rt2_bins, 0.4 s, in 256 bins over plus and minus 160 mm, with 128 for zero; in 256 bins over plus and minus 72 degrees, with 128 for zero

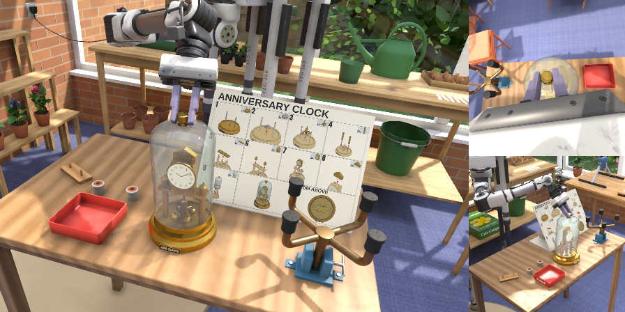R 746 404 296, 51 42 -75, 63 -78 0, 23. Base. Camera 1145 872 567, -67 -55 -50, -67 74 9

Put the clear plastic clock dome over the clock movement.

0 129 129 123 128 128 128 254 128 128 128
